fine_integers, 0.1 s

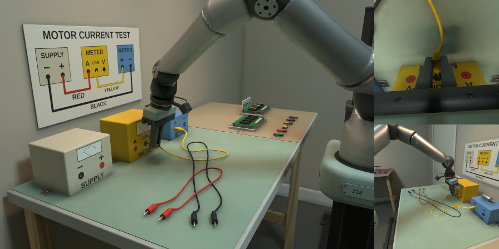R 155 -575 49, 0 -21 -98, 100 0 0, 12. Base. Camera 881 -62 363, -84 -46 -28, -48 88 -1
15523,-57471,4869,21133,21032,-2289,1155,0,0,0

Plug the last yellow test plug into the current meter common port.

15508,-58103,4881,21122,21034,-2302,0,-2,0,0
